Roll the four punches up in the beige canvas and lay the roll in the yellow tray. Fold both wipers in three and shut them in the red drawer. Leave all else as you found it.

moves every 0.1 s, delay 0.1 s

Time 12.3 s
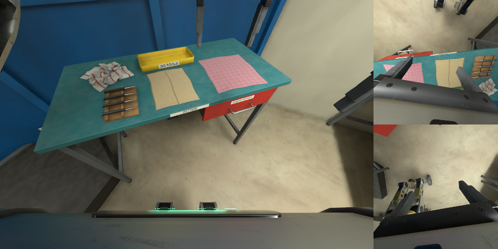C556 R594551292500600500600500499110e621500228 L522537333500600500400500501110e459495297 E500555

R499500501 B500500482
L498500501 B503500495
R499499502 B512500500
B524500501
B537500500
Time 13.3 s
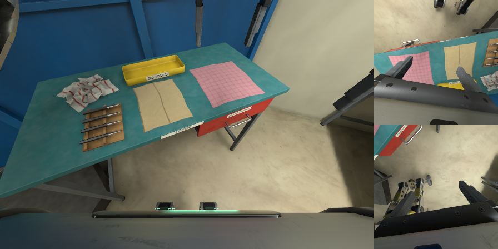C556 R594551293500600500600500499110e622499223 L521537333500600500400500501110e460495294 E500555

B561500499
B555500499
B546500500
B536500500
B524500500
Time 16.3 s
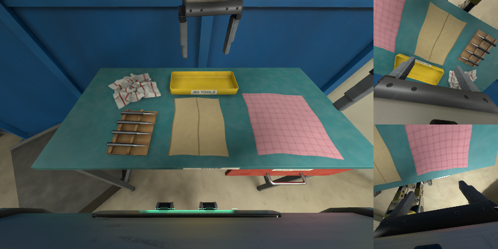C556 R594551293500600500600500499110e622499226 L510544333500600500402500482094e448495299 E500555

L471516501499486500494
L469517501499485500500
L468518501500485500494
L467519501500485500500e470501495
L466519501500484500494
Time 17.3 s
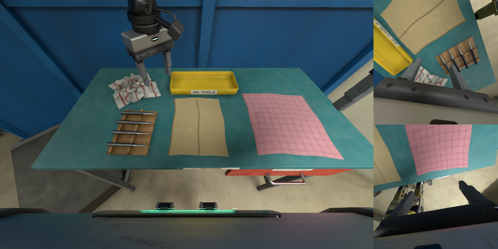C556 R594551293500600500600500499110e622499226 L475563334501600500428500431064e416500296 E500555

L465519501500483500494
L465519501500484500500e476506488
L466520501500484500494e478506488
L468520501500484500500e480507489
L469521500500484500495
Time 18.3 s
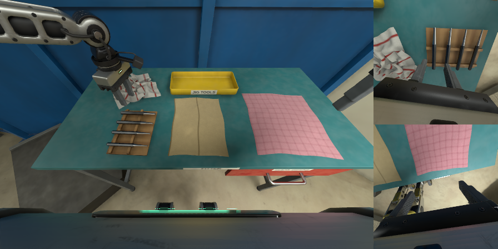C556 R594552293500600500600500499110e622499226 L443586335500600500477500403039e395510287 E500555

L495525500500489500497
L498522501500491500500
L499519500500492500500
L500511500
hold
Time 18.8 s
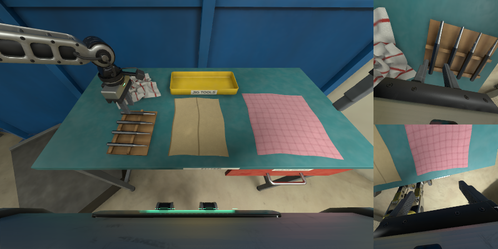C556 R594552293500600500600500499110e622499226 L441598335500600499495499400036e394515288 E500555

hold
hold
L500505501
L501511501
L501516502
L501518502
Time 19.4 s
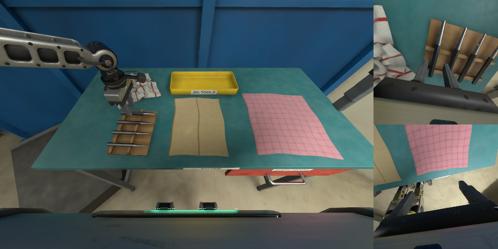C556 R594552293500600500600500499110e622499226 L442602336500600500495500400036e395517289 E500555

L501517502
L501513502e501513503
L501507501
L500503500
hold
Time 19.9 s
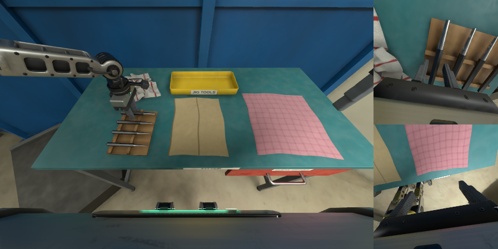C556 R594551293500600500600500499110e622499226 L442608337500600499495499400036e396522291 E500555

hold
L500500500501499500464
hold
L500500500500500500500
hold
hold
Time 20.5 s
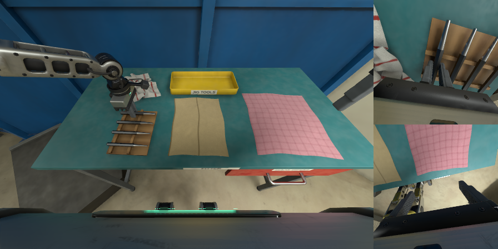C556 R594551293500600500600500499110e622499226 L442608337500600500496500400016e396522291 E500555

hold
L500494500
L500488500
L501481501
L504477501
L512475503
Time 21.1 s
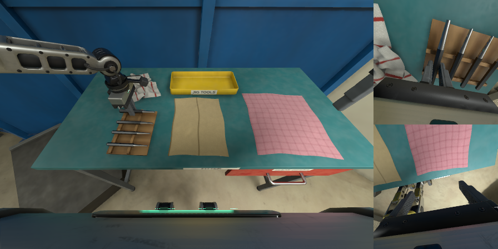C556 R594551293500600500600500499110e622499226 L442604337500600500496500400016e395520290 E500555

L520478505
L529485508
L536493510
L540499511500499500500e533498521
L543501512
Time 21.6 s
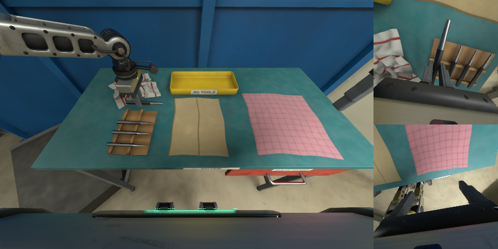C556 R594551293500600500600500499110e622499226 L454595340500600500496500400016e403517295 E500555

L544500512
L545501512500499500500
L545501512
L546501513501499500500
L545501512
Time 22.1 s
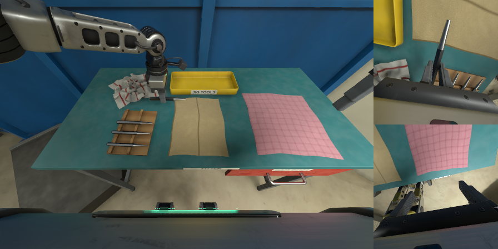C556 R594551293500600500600500499110e622499226 L478595346500600499498499400016e423518304 E500555

L544500512500499499500
L541502511500499499500
L538504511
L532511509501500500500
L525518507
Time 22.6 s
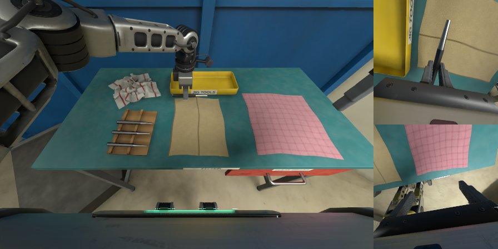C556 R594551293500600500600500499110e622499226 L500597352500600499499499400016e446524308 E500555

L514523504
L506523502
L502519501
L501514500
L500510500
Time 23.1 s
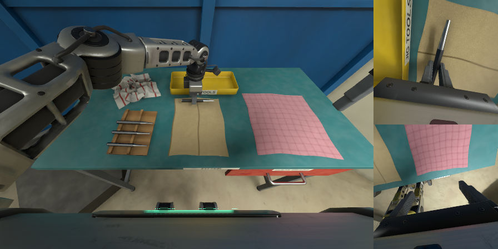C556 R594551293500600500600500499110e622499226 L508608354500600500500500400016e457533306 E500555

L500508500
L500504501
L500501500
hold
hold
L499500500500500500510
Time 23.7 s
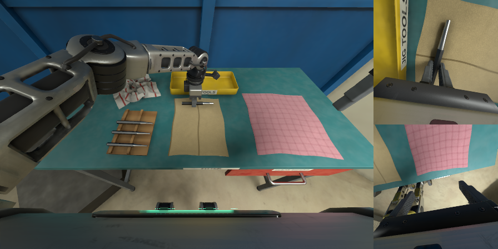C556 R594551293500600500600500499110e622499226 L508611354500600500499500400016e458536306 E500555

L500500500500500500506
L500499500
L500495500
L500489500
L500487500
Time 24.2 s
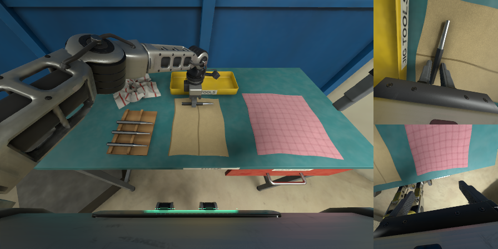C556 R594552293500600500600500499110e622499226 L508610354500600500499500400022e457535306 E500555

L500486500
L499484499
L496480498
L489479495
L482481492e475478502
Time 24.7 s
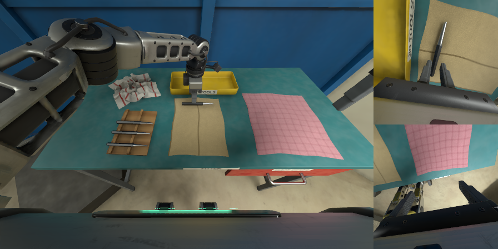C556 R594552293500600500600500499110e622499226 L507602354500600500499500400022e454529307 E500555

L474487489
L468493486499500500503
L464498483
L462499482500501500503
L461499482
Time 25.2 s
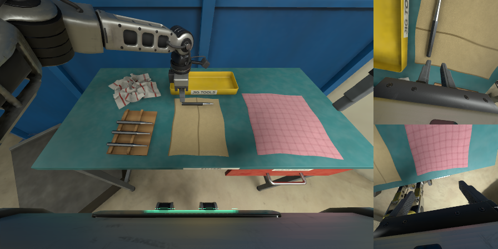C556 R594552293500600500600500499110e622500226 L493596347500600500499500400025e436520307 E500555

L460499482500501500503
L459499481499501500500
L458499481499501501500
L459499482499501501500
L460499482499501500503e465493480
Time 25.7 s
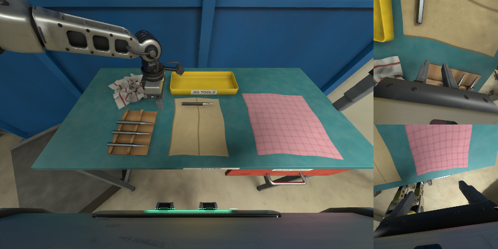C556 R594552293500600500600500499110e622500226 L471595338500600500497500400031e414516301 E500555

L461499482500501500500
L462499482500501500500
L464502483
L466506485
L473513488
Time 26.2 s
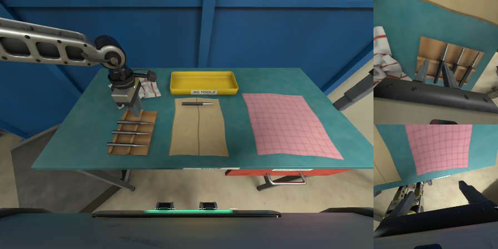C556 R594551293500600500600500499110e622500226 L450595328501600500496500400034e395514289 E500555

L480519491
L489522494
L495522498
L499519500
L500513500
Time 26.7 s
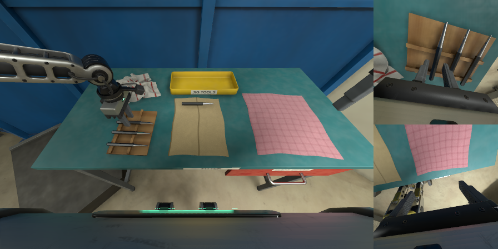C556 R594551293500600500600500499110e622499226 L441605324500600500496500400034e389519284 E500555

L501507500
hold
L500500500
hold
L500500500500500500466
hold
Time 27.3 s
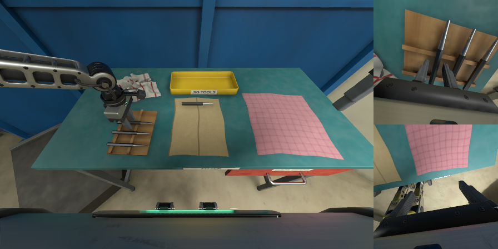C556 R594551293500600500600500499110e622499226 L441608324500600500496500400034e390521285 E500555

L500500500
hold
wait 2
L500494500
L500488500
L502481501
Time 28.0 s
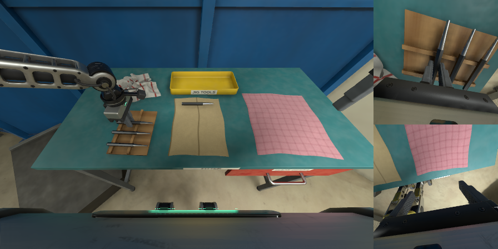C556 R594551293500600500600500499110e622499226 L441608324500600500496500400015e390521285 E500555

L504476502
L511475504
L520478507
L530486510
L536494513500499500500
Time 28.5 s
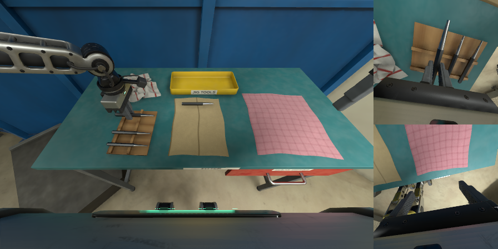C556 R594551293500600500600500499110e622499226 L446597326500600500496500400015e391516286 E500555

L540499515
L543500515500499500500
L545501515
L545501515e541501521
L545501516501499499500
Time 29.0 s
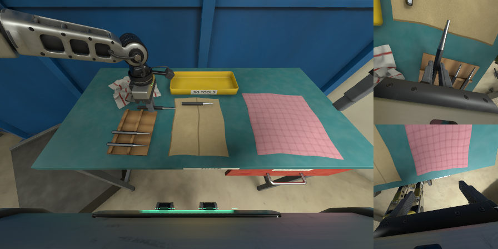C556 R594551293500600500600500499110e622499226 L467595333500600500497500400015e409516299 E500555

L545501516
L544501516500499500500
L544500516500499500500
L542502515
L538504513
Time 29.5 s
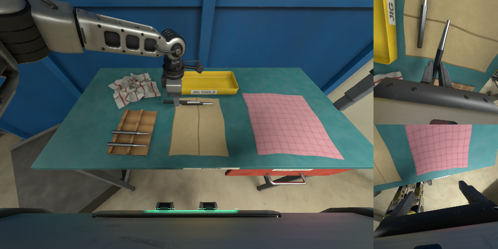C556 R594551293500600500600500499110e622499226 L491596341500600499499499400015e432519307 E500555

L532511511
L525518509
L515522506501499500500
L507523503
L502520501
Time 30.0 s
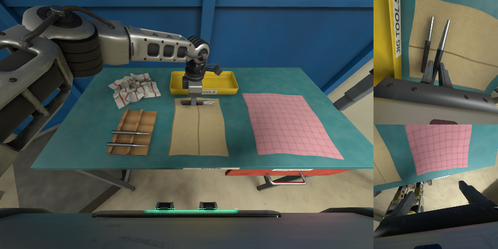C556 R594551293500600500600500499110e621499226 L507603346500600500500500400015e450528308 E500555

L500515500
L499510501
L500508500
L500505500
hold
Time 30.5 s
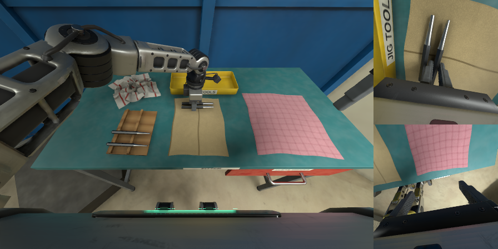C556 R594551293500600500600500499110e622499226 L508611347500600500500500400015e452532307 E500555

hold
hold
L500500500500500500510
L500500500500500500506
hold
hold
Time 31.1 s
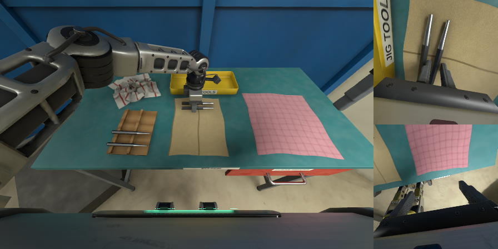C556 R594551293500600500600500499110e622499226 L508611347500600500500500400020e452533307 E500555

L500497500
L500491500
L500487500
L500486500
L499485499
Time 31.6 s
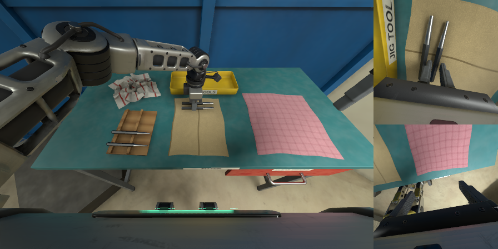C556 R594551293500600500600500499110e622499226 L507608347500600500500500400021e451531307 E500555

L498481499
L493479496
L485480492
L476485488e471481499
L470491485e466482497
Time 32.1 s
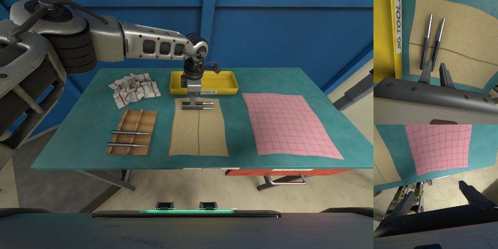C556 R594551293500600500600500499110e621499226 L504598345500600500500500400021e445524308 E500555

L466496482499501500503
L464498480
L462499480500501500505
L460499479500501500500
L459499478499501500503
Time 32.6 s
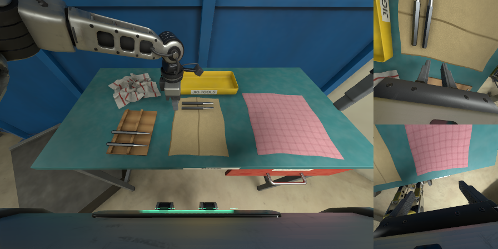C556 R594551293500600500600500499110e622499226 L486596336500600501499501400027e425517305 E500555

L459499478
L458499478499501501503
L459498478500502501500
L460499479e464495475
L461499479e466497473
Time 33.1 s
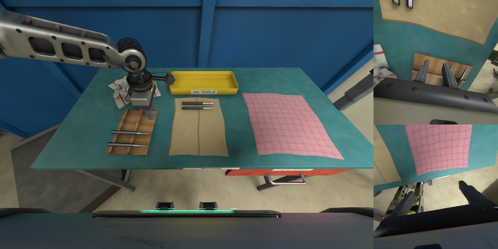C556 R594551293500600500600500499110e622499226 L464595324500600500496500400033e403514295 E500555

L462501480499500500500e468500472
L465503481
L470508484
L476516487
L484521491e488517489
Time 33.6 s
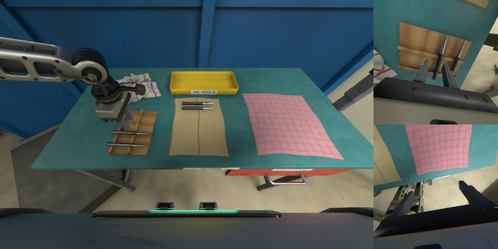C556 R594551293500600500600500499110e622500226 L445596314501600500496500400033e386515280 E500555

L492523496e493519496
L497521499e498513501
L499517500
L500511500
hold
